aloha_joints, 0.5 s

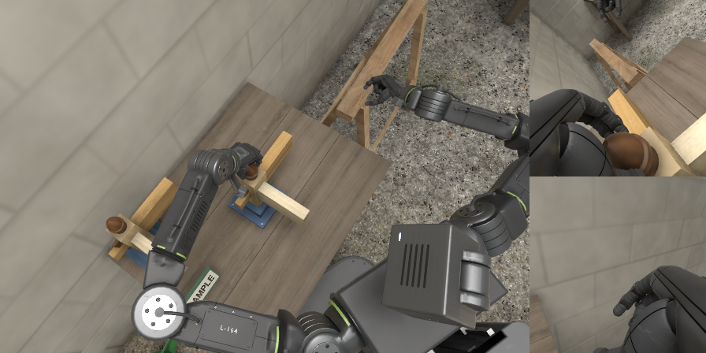R joints 31 80 -28 128 46 -54 95, 522 -292 236, 42 49 -77, 85 -51 13, 23, tips 12 15 104, 13 64 105, 6 37 62, -8 33 55, -18 33 50. L joints 118 49 -109 104 120 -53 -22, 497 116 271, 0 2 -100, -35 94 2, 32, tips 14 -16 104, 20 -61 105, 6 -60 105, -8 -34 49, -18 -35 44. Torso joints 676. Base. Camera 142 232 1147, 33 -15 -93, -53 -85 -6
[2.058, 0.854, -1.910, 1.822, 2.102, -0.933, -0.383, 0.40, 0.014, -0.016, 0.104, 0.020, -0.061, 0.105, 0.006, -0.060, 0.105, -0.008, -0.034, 0.049, -0.018, -0.035, 0.044, 0.548, 1.388, -0.485, 2.230, 0.805, -0.937, 1.661, 0.28, 0.012, 0.015, 0.104, 0.013, 0.064, 0.105, 0.006, 0.037, 0.062, -0.008, 0.033, 0.055, -0.018, 0.033, 0.050, 0.676, 0.000, 0.000, 0.000]

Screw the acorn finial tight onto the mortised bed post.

[1.932, 0.769, -1.808, 1.593, 2.369, -1.210, -1.009, 0.22, 0.012, -0.035, 0.099, 0.018, -0.046, 0.102, 0.005, -0.046, 0.100, -0.008, -0.035, 0.047, -0.018, -0.035, 0.043, 0.553, 1.380, -0.486, 2.231, 0.804, -0.946, 1.658, 0.29, 0.012, 0.015, 0.105, 0.013, 0.064, 0.105, 0.006, 0.037, 0.062, -0.008, 0.033, 0.055, -0.018, 0.033, 0.049, 0.676, 0.000, 0.000, 0.001]
